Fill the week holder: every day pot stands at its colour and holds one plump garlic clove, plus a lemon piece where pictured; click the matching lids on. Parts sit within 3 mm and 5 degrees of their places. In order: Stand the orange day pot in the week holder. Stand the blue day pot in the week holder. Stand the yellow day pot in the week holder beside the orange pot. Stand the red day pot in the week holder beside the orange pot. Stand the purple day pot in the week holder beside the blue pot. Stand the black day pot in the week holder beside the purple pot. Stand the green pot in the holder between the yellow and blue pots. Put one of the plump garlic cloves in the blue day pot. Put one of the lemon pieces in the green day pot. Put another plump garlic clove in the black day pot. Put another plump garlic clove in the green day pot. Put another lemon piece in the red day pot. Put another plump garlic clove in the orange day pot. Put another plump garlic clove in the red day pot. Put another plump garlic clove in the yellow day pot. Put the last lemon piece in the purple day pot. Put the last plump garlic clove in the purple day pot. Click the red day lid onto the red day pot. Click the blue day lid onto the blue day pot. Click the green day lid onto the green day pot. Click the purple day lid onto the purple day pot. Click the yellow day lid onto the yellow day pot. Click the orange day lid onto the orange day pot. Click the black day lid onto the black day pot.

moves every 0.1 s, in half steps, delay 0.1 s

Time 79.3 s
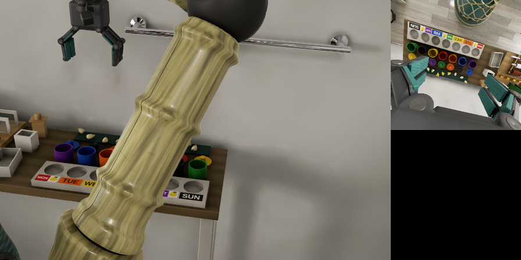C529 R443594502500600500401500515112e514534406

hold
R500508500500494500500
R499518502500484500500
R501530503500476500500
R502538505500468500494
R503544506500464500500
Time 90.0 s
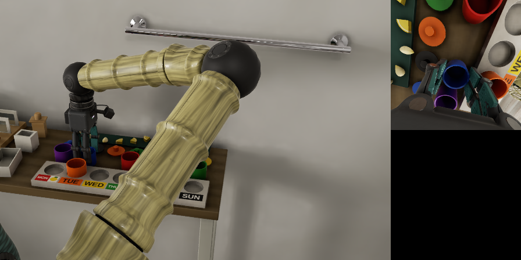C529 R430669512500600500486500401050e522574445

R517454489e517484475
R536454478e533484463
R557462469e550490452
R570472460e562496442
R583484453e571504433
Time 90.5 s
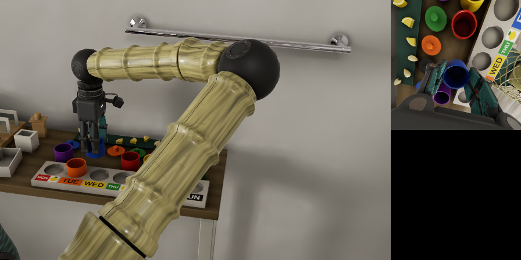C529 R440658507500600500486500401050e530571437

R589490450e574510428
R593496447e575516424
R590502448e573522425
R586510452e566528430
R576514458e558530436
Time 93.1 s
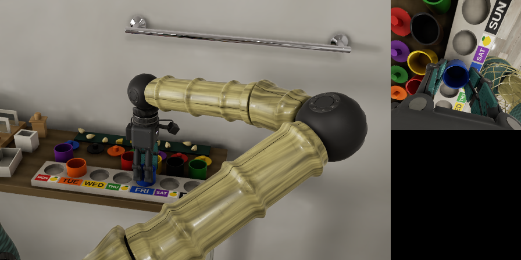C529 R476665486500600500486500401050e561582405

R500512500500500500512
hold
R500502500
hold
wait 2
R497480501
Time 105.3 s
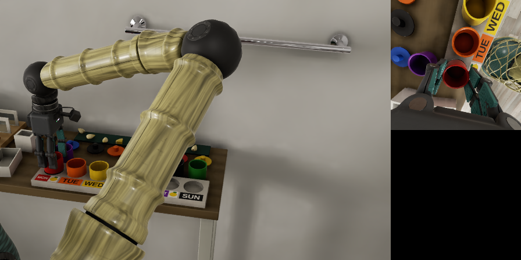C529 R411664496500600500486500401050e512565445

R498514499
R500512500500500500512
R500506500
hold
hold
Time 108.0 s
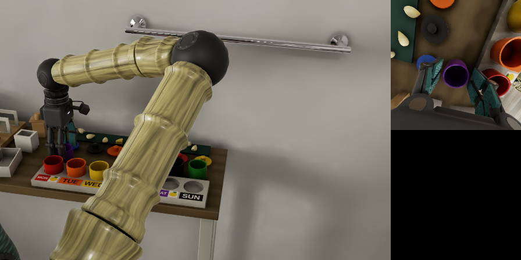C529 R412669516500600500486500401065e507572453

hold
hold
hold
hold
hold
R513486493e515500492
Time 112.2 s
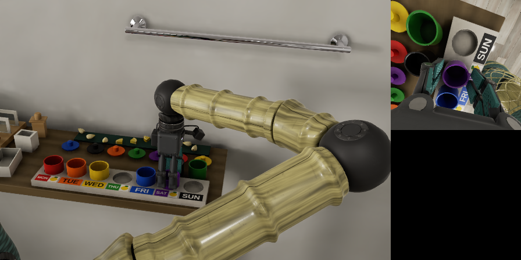C529 R492666483500600500486500401062e569588393

Re501506503
hold
hold
hold
R498482499
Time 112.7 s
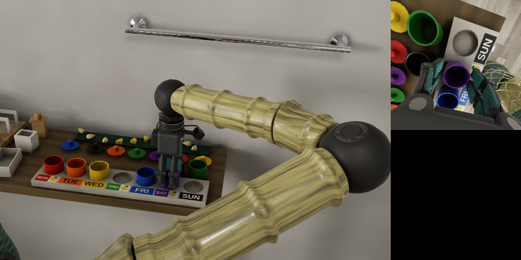C529 R492667484500600500486500401062e570589394

R499464502
R502464517
R505476539500500500503
R508492563e481494540
R509502577e478498552
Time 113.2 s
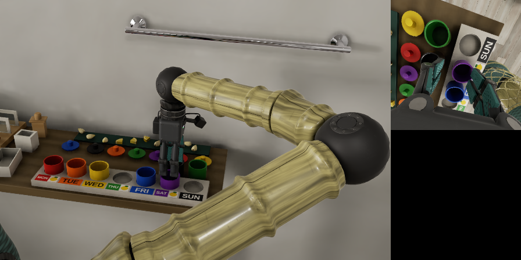C529 R493660490500600500486500401065e568586395

R508510567
R505514547
R503514524
R500510509
R500504500
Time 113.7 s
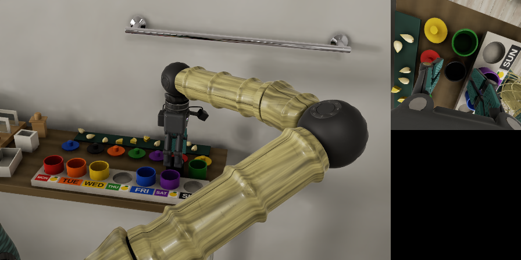C529 R495663503500600499486499401065e563585405

hold
hold
hold
R497518501
R497532501
R500528500
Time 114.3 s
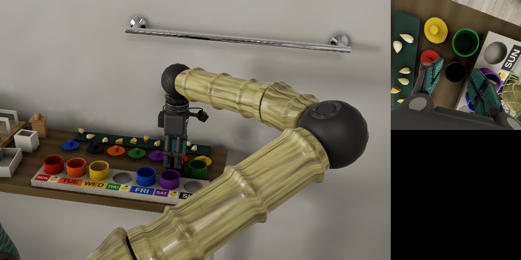C529 R495665503500600500486500401065e563586406

R500514500
hold
hold
R500498500500500500483
hold
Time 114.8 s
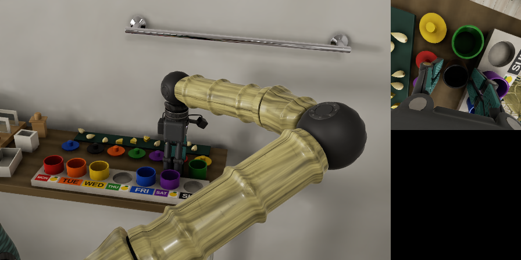C529 R495669503500600500486500401065e563587407

R498500499
R498500499
hold
R500500500500500500497
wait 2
R498478499e502500496
R499458497
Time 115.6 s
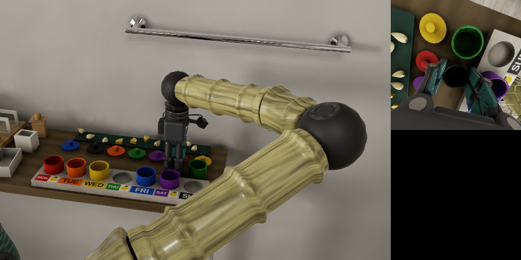C529 R495669503500600500486500401050e563587407

R505444491
R509442482
R518452469
R528464456e523506451
R533478445e530516443
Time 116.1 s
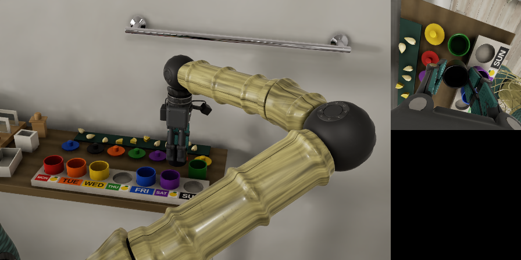C529 R498656499500600500487500401050e565584400

R535490442e533526441
R533504445
R529514452
R521524464
R515530476
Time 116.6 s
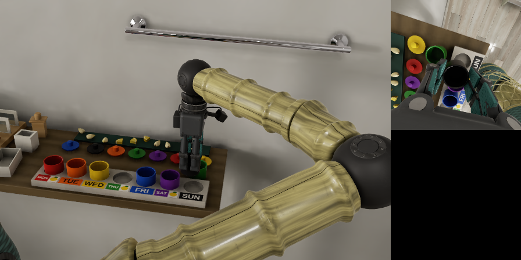C529 R507654484499600501486500401050e573591384

R506532489
R499530497
R499520502
R500510500
R498504499
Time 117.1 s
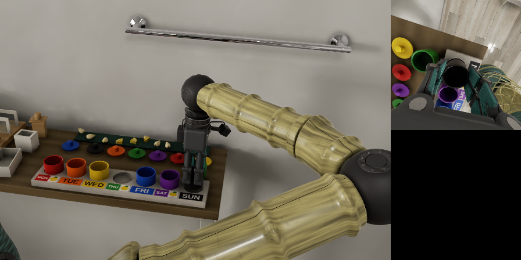C529 R509662481500600500487500401050e575594382

hold
hold
hold
R500502500
R500506500
R500512500
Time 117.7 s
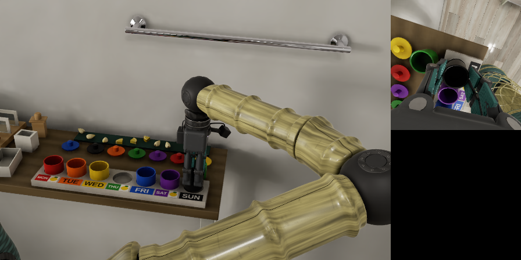C529 R509663481500600500487500401050e575595382

R500514500
R498514499
R497510501501500498512
hold
R498500499500500500500
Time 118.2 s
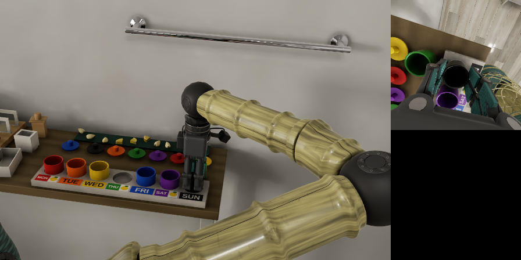C529 R509667481500600500486500401050e576595382

hold
R500500500
hold
hold
hold
R498482499e501502498
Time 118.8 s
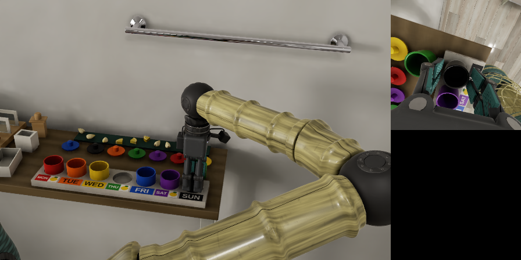C529 R509667481500600500486500401062e576595382

R499468502e498496499
R501468519e493486510
R505476539500500500503e486482527
R508488563e479480545
R509498577e474480559
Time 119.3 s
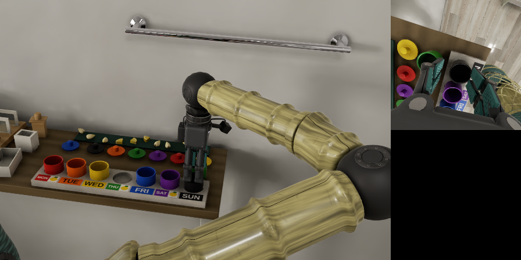C529 R509661485500600500486500401064e574593385

R507508569e477488553
R504514549
R503514524
R501510507
hold
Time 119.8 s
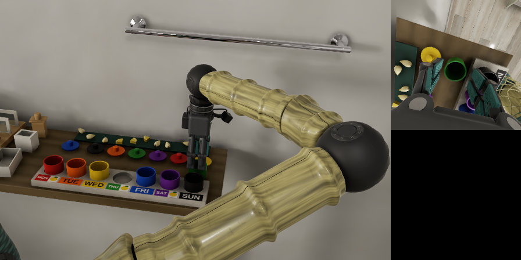C529 R512663501500600500486500401065e569590396

hold
hold
R498518499
R498532499
R500528500
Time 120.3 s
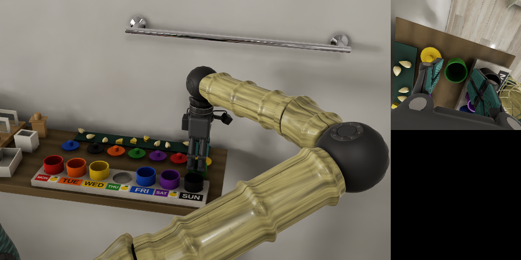C529 R511665501500600500486500401065e569591396

R500514500
hold
hold
R497498501500500500483
hold
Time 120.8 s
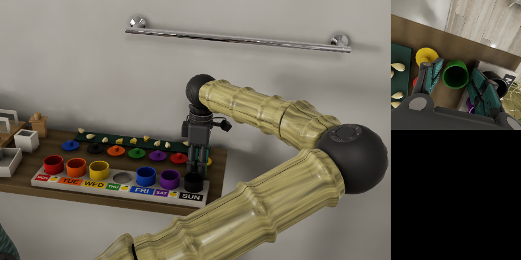C529 R511669501500600500486500401065e569592397

hold
R500500500
hold
hold
R498500499500500500497
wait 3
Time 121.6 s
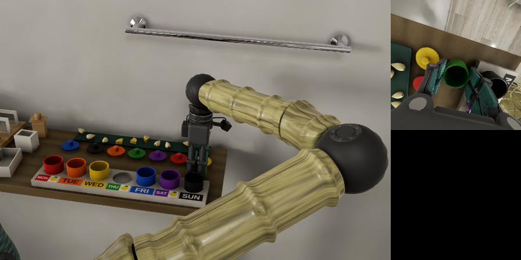C529 R511669501500600500486500401050e569592397

R500500500
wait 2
R498484499
R496466498e499494497
R478452495e496486500
R458448489e488476505
R436450485e481468510
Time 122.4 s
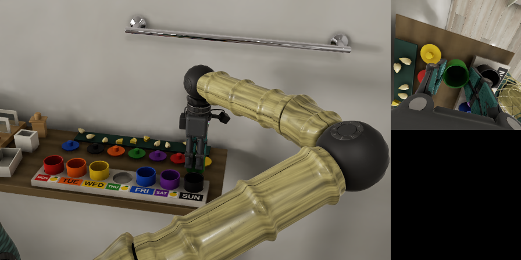C529 R508661500500600500487500401050e569590397

R420454481e476464517
R406462478e471462525
R399474477e468464531
R398486476e465466533
R398496476e462468539
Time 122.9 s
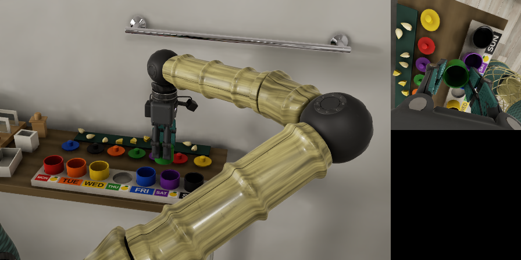C529 R482651494500600500486500401050e560578404

R403506479e464472540
R414514480e465478538
R430526484e470488536
R449536489e479498532
R473540495e490508524
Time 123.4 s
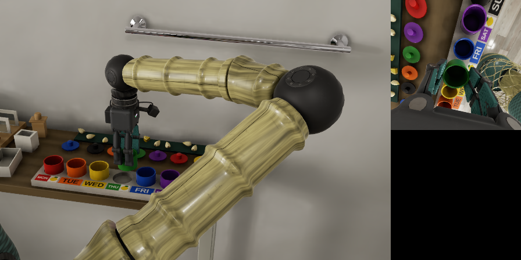C529 R462655489500600500486500401050e552573412

R492540498
R500526500
R500512500
hold
hold
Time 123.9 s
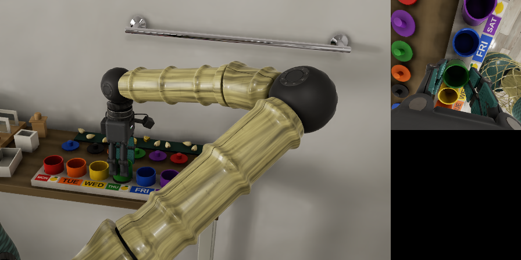C529 R460662488500600500486500401050e551575416

R500500500
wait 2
R498504499
R498508499
R497512501
R500514500
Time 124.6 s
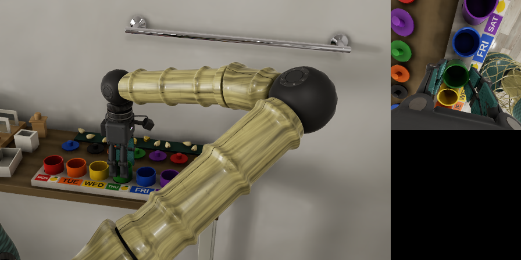C529 R460664488500600500486500401050e551575416

R500514500
R498512499500500500512
hold
hold
hold
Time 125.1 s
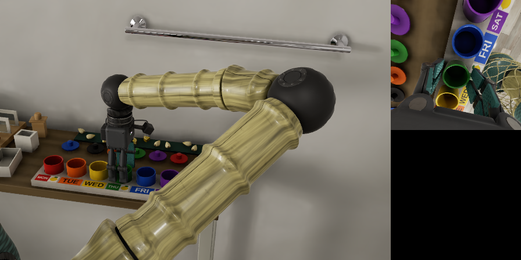C529 R460667488500600500486500401063e551576417

R500500500
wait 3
R500482500
R501466503500502500500e500492491
R507466513500510500500e499494493
R518476525500520500493e497494496
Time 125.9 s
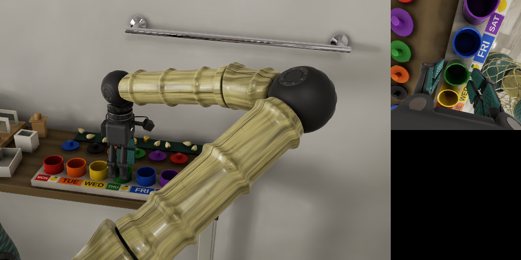C529 R460663489500600500486500401062e551575416

R530486543500528500500e497496501
R538492553500534500483e495502509
R544502563500536500500
R547508570500538500490
R550510573501538498500e489506521
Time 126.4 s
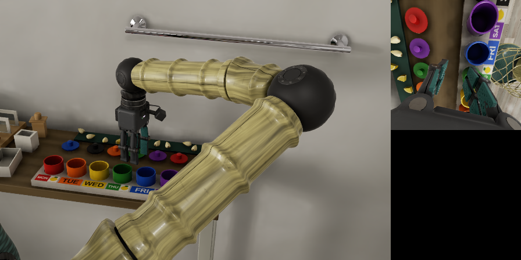C529 R470660503499600500457499410042e549575418

R551512576501536498495e490510524
R552514577500536500500e487510525
R551516571500538500500e486510527
R545516566501538498500e486510527
R539514559503536499500e485508524
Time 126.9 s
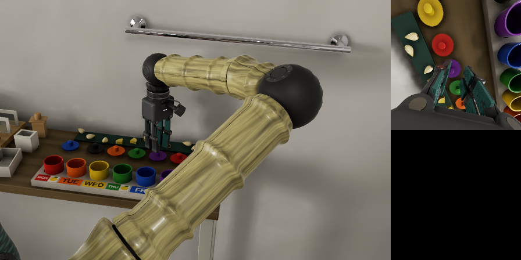C529 R484664523499600499428499431030e546578425

R531516548503530499500e487508520
R523514534503524499500e492506516
R511510517501514498500e495504509
R503508504
hold
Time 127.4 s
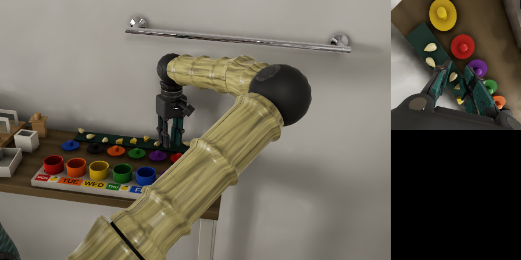C529 R491668532500600499414500448030e544580429

R498500499
hold
hold
R499512502
R499524502500498500500
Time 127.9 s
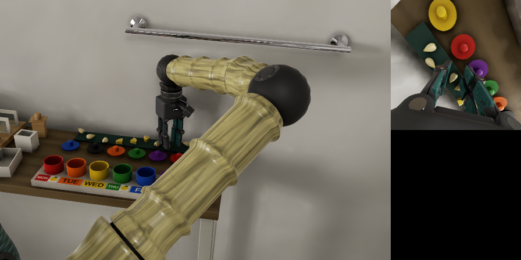C529 R490668532500600500415500448030e544580429

R500522500
R500510500
R498502499
R498502499
R500500500500500500484
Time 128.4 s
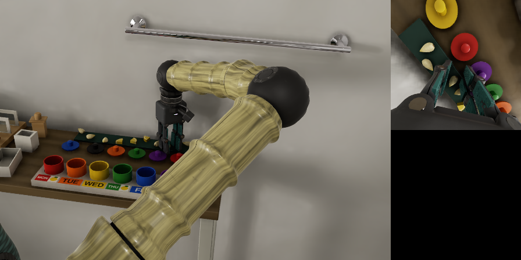C529 R490672533500600500415500447030e544581430

hold
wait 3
R498500499500500500497
hold
hold
R498484490
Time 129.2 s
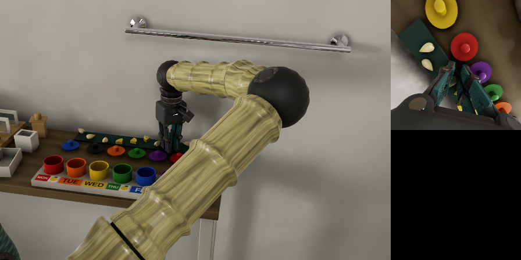C529 R490672532500600500415500447016e544581430

R494468477
R490458459e518482466
R486460441e523482456
R483466424e526478446
R478472412500500500500e528478442
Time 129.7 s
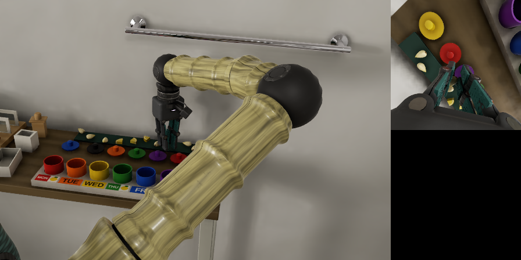C529 R488664522500600500415500447016e547577423

R476476404e530480439
R477482398e531486437
R477488400e528492442
R476492407e525496448
R479498419e522498457
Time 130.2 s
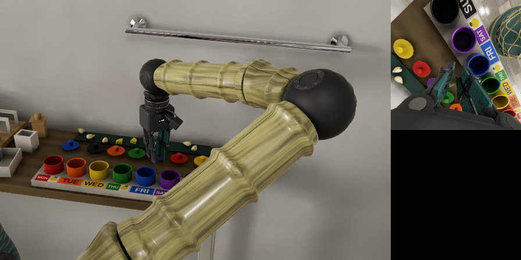C529 R482659496500600501415501447016e555572406

R483504433e518500466
R488510453e511502479
R492514471e507506490
R496512487
R498510495
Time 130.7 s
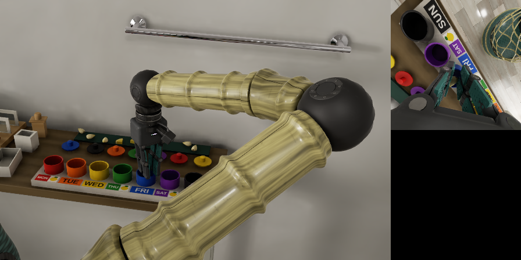C529 R478661482500600501415500447016e559572398

hold
hold
hold
R499498502500500500512
hold
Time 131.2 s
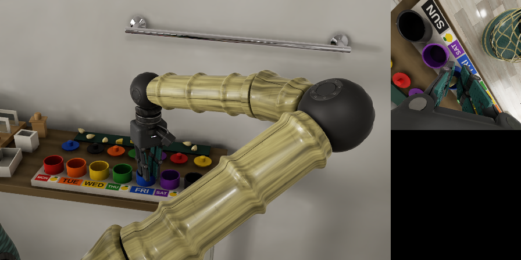C529 R478662482500600500415500447021e559573398

R500500500
hold
hold
hold
R493492517500502500500
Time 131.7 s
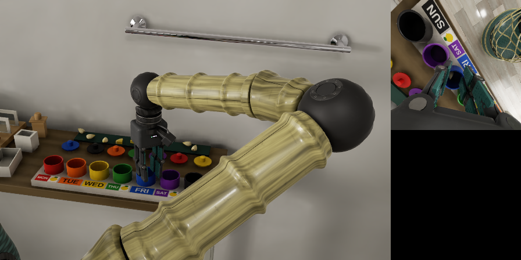C529 R479662482500600500415500447028e559573398

R487484538500504500500
R480486560500506500500
R476494573500506500500e460488560
R474502585500508500500e454496571
R472508593500510500500e449498577
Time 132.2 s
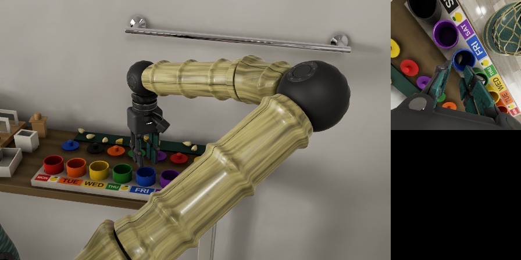C529 R474659496500600499413500451028e552569408

R470512601500510500500e443500579
R468514605503510499500e440504581
R468516601503510499500e442510576
R470514597502510501500e442514572
R474516590502510501500e446518564
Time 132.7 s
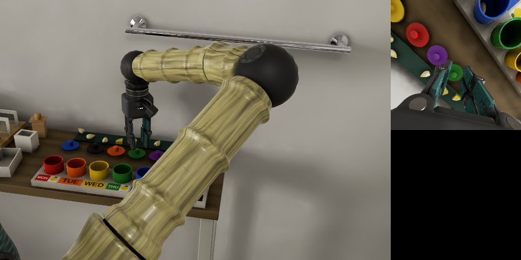C529 R465663526500600499408499461028e533571434

R476518580503508499500e453520556
R480516564503506499500
R485514546502504501500
R492510523
R499508506503502499500
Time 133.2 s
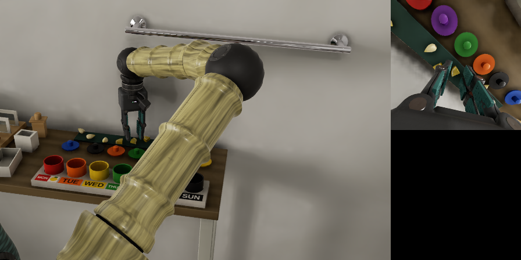C529 R461667541500600499406499465028e524575444

R500504500
hold
hold
hold
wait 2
R500512500500498500500
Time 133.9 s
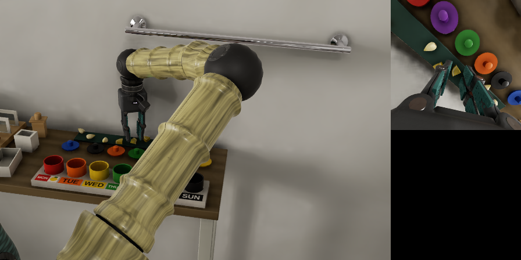C529 R461668541500600500406500466028e523575445

R502524501500496500500
R502522501
R500512500
hold
hold
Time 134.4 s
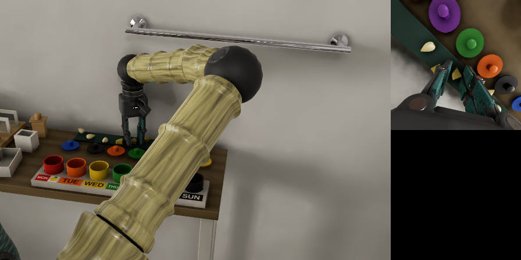C529 R461673541500600500407500464028e524577446

R500500500500500500484
hold
hold
hold
hold
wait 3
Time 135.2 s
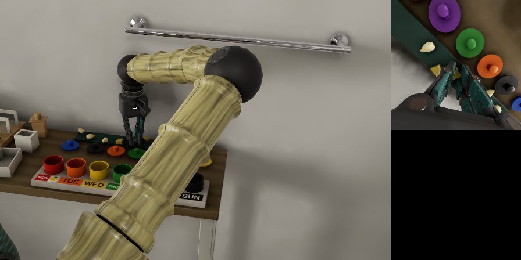C529 R461673541500600500407500464014e524577446

hold
hold
R499486484e513496489
R498472465
R499462445
R497460433
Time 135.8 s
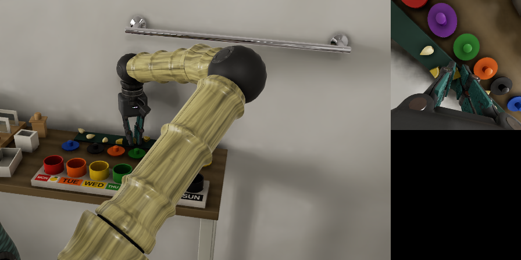C529 R461670538500600500407500464014e526575443

R499464420e535470446
R499470411e539474442
R499476407e538476441
R497478406e535476442
R497482406e534480443
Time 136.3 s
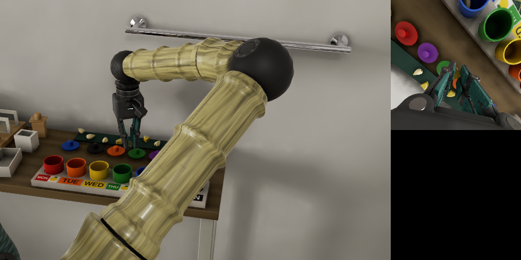C529 R461661516500600501407500464014e535567428

R498488409e532484447
R499498416e529490452
R498504427e526496459
R498510443e519500472
R500516457
